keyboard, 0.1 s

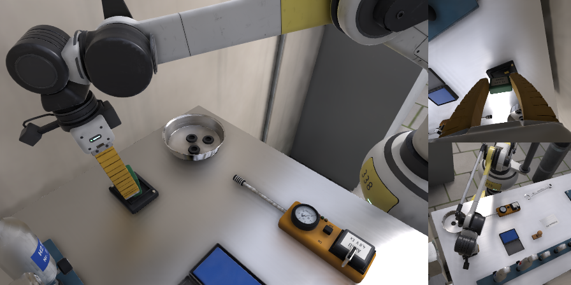R -165 438 362, 22 98 1, -54 12 83, 49. Camera 492, 1 68 74, 100 -2 0

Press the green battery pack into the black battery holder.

> d5 r6 s5 k2 q1 j3 x10
